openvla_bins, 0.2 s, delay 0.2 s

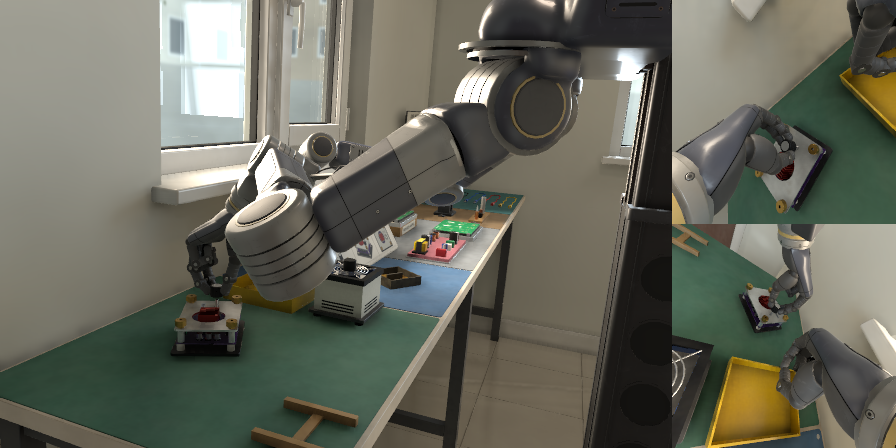R -128 60 1088, -11 98 14, -69 3 -73, 0, tips 16 40 106, 19 51 108, 7 44 68, -10 41 60, -21 40 55. L -198 103 937, -3 99 11, 93 7 -37, 13, tips 15 -32 124, 24 -60 125, 6 -61 125, -10 -43 56, -22 -41 51. Base. Camera 386, 5 -98 -21

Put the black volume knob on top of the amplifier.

128 128 128 128 128 128 0 128 128 128 128 128 128 128 128 128 128 128 128 128 128 128 128 128 128 128 128 128 0 128 128 128 128 128 128 128 128 128 128 128 128 128 128 128 128 128 128
